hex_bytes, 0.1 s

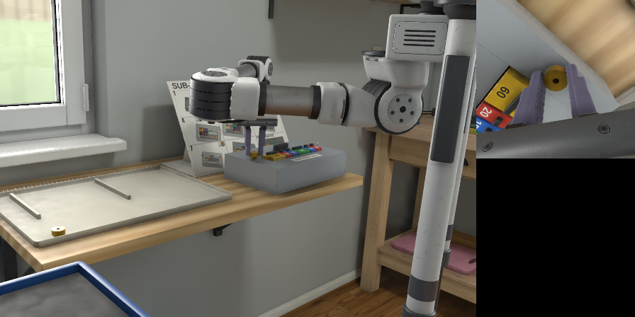R 55 307 1310, 0 100 -1, -99 0 -15, 24. Base. Camera 407, 1 24 97, 100 -4 0

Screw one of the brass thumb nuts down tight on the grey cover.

801806801807807819A4B800800800
